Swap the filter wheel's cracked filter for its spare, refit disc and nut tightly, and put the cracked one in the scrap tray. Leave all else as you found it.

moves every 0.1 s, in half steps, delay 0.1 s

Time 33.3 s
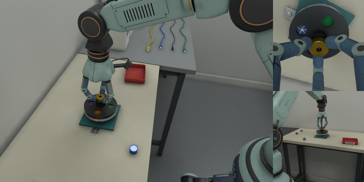C541 R482614373500600500487500401022t500481646i518509646m484509646e561524350

R501498498501400498500
R501498498500400500500i482488489m520494489
R503498500500398500500
R502498501500406500500
R502498501500442500500
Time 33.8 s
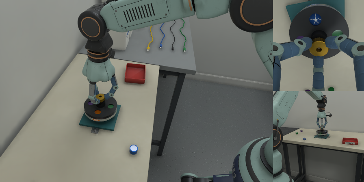C541 R482614372500600500573500432022t500481646i518509646m484509646e561524350

R502498501502478501500
hold
hold
R502498501500502500500t500511496i486491493m515495493
R502498501500506500500t500504499i495497498m505498498
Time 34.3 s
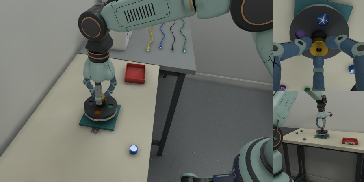C541 R482614372500600500589500454022t500481646i518509646m484509646e561524350

R502498501500508500500t500499500i501500500m499501500
R502500501500512500500t500497500i503502500m498502500
R500500500500524500500t500497500m497502500
R500500500498538499500
R500500500498558499500m498501500
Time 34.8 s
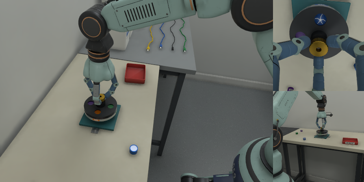C541 R482613372500600500581500441030t500477646i521511646m481511646e561524350

R500500500500576500500t500499500i501501500m498501500
R500500500500590500500t500498500m498501500
R500500500500602500500m498501500
R500500500500608500500
R500500500499606502500i501501500
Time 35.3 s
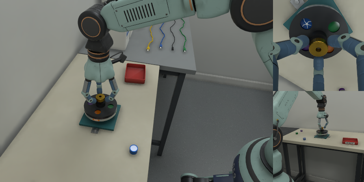C541 R482613372500600500512500401034t500475646i522512646m478513646e561524350

R500500500499606502500
R500500500498608499500
R500500500498610499500
R500500500500606500500
R500500500500606500500
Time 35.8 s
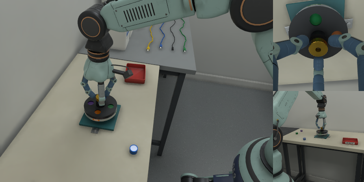C541 R482613372500600500422500437035t500475646i523513646m478513646e561524350

R500500500499606502500
R500500500499608502500
R500500500500608500500
R500500500500608500500
R500500500499608502500
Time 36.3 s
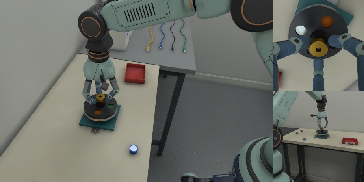C541 R482613372500600500405500532035t500475646i523513646m478513646e561524350

R500500500499608502500
R500500500497606500500
R500500500498608499500
R500500500500608500500
R500500500500608500500
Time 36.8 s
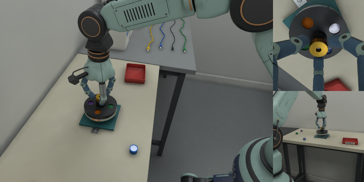C541 R482613372500600500478500598035t500475646i523513646m478513646e561524350

R500500500499608502500
R500500500499608502500
R500500500500600500500
R500500500500562500500
R500500500500522500500
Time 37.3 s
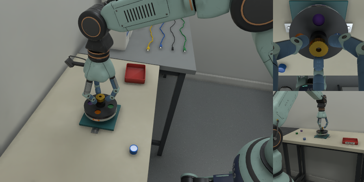C541 R482613372500600500566500575035t500475646i523513646m478513646e561524350

hold
hold
Rt500505500i497498500m504498500
R500500500500498500500
Rt500505500i497498500m504498500
R500500500500496500500t500504500i497498500m504497500
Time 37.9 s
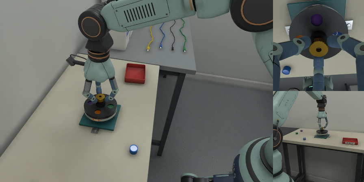C541 R482613372500600500569500572029t500479646i520511646m481511646e561524350

R500500500500494500500t500499500i497498500
R500500500500490500500t500501500i500501500m500499500
R500500500500478500500t500507497i493496497m508496496
R500500500500462500500t500514494i486492493m515492492
R500500500500442500500t500517492i481488489m521489488
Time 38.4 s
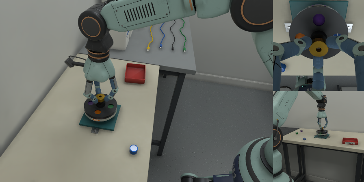C541 R482613372500600500559500581024t500480646i518511646m482510646e561524350

R500498500500422500500
R500498500500408500500
R500498500502398501500i483490490
R500498500502394501500
R499498502501392498500
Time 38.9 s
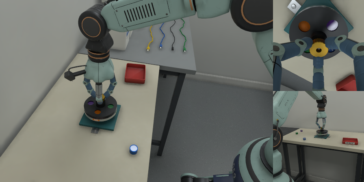C541 R482613372500600500481500598023t500481646i517510645m483510646e561524350

R499498502501392498500
R499498502500392500500
R499496502500392500500
R499496502502392501500
R500496500502394501500
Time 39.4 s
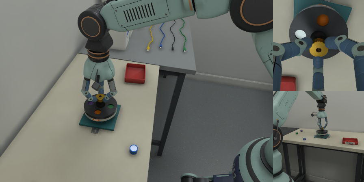C541 R482613372501600500407501536022t500481646i517509645m483509646e561524350

R497496500500392500500
R497496500500390500500
R498496499502392501500
R498496499502392501500
R498496499500392500500
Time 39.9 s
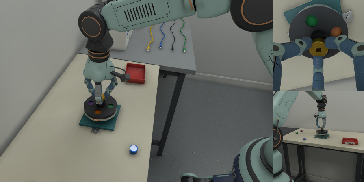C541 R482613373500600500420500440022t500481646i517509645m483509646e561524350

R498496499500392500500
R498496499502394501500
R498496499502394501500
R498496499500394500500
R498494499500392500500
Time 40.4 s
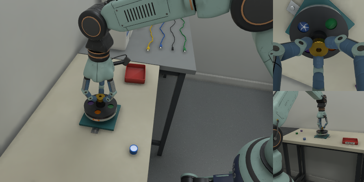C541 R482613373500600500510500400022t500481646i517509645m483509646e561524350

R498494499502394501500
R500496497502394501500
R501498498501398498500
R500500500501438498500
R500500500500480500500
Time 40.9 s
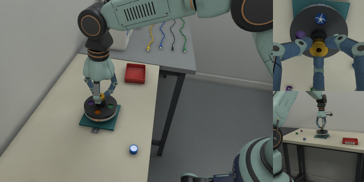C541 R482613372500600500587500450022t500481646i518509645m483510646e561524350

hold
hold
R504478498
R510458498500502500500
R521460494500510500500
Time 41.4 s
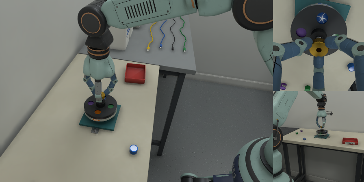C541 R482609372500600500588500453022t500481646i518509645m483510646e562523350

R528474491500522500500
R534486487500530500500
R541492484500534500500
R547496484498536499500
R549498484498536499500
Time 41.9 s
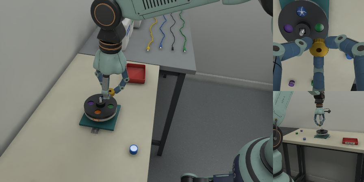C541 R492604369500600500574500433022t500481646i518509645m483510646e570516347

R548500485498538499500i483492491m519488488
R545502485500538500500
R543506486500538500500
R538512485500536500500
R537520486498534499500
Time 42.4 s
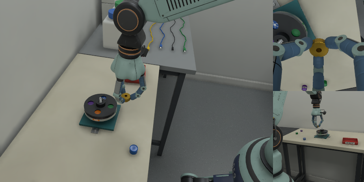C541 R504605365499600500546500411022t500481646i517510645m483510646e580509344

R536532488498532499500
R528558491500526500500
R518580494500518500500
R509588495498514499500
R504580498500512500500
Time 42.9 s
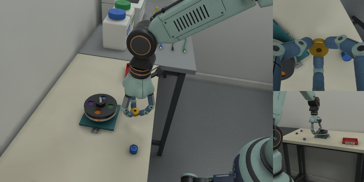C541 R512620363500600500523500403022t500481646i517510645m483510646e581508343

R502562501500508500500
R500540500500504500500
R500518500
hold
R500500500
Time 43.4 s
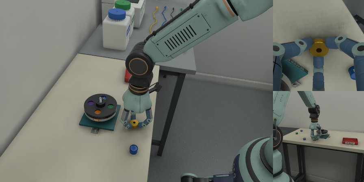C541 R512632363500600500518500402022t500481646i517510645m483510646e574513345

hold
Rt500512495i487493494m515491492
Rt500504498i495498498m505497497
Rt500499500i501500500m499500500
Rt500497500i503501500m498501500
R500500500t500495500i504502500m496502500
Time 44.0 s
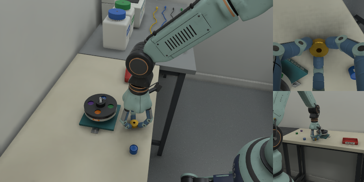C541 R512632363500600500518500402025t500480646i518510646m482510646e574513345

Rt500489500i510506500m491505500
Ri507505501
Rt500494500i504503501m495503500
hold
R500498500
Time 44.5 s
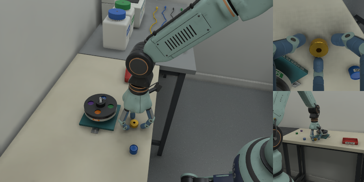C541 R512632363500600500518500402046t500469646i527516646m473515646e574513345

R500494500
R500478500500504500500
R500460500500506500500
R499440502500508500500
R493426502500512500500
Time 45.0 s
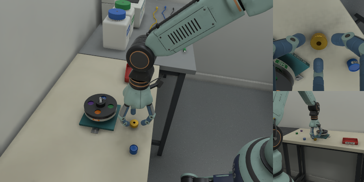C541 R512626363500600500515500401046t500469646i527515647m473515646e577511345

R483428505500516500500
R472440509500518500500
R470460512500526500500
R471476510498532499500
R472486509498534499500
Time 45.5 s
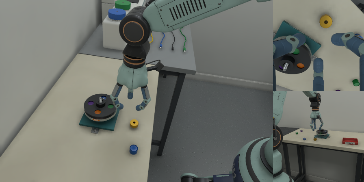C541 R506610365500600500496500400046t500469646i527515647m473515646e581509344

R468492510500534500500
R464494512500534500500
R463498514500534500500
R460500514500534500500
R460500514500534500500
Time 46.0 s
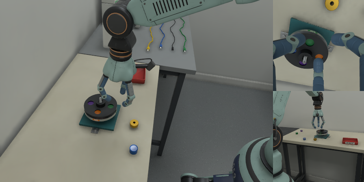C541 R497608368500600500464500407046t500469646i527515647m473515646e574513346

R457500514502534501500
R460500514502534501500
R461502513499534502500
R463508514499534502500
R471528510500524500500
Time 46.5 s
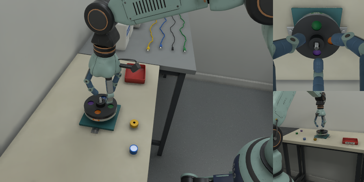C541 R485608371500600500436500423046t500469646i527515647m473515646e566519348

R482546506500514500500
R490546502
R497536500
R500520500
hold
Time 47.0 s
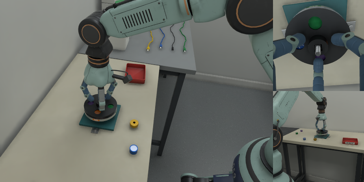C541 R482619372500600500429500430046t500469646i527515647m473515646e560525350

hold
Rt500505500i495497500m505497500
R500502500t500511500i490494500m510494500
Rt500511500
Rt500505498i493496497m507496497
Rt500511494i485491491m515492492
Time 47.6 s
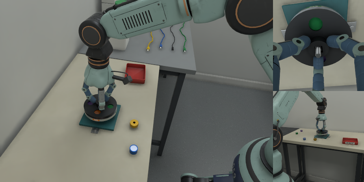C541 R482619372500600500429500430029t500477647i520512647m480511647e559525350

Rt500518490i476486484m523487485
Rt500517492i478487487m521489488
Rt500512495i484490492m516492492
hold
hold
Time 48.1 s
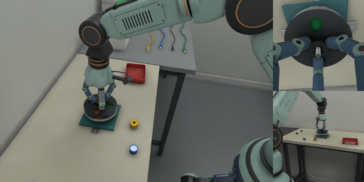C541 R482619372500600500429500430026t500478645i518511645m482510645e559525350

hold
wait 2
R500496500
R500490500
R502476501
R501462498
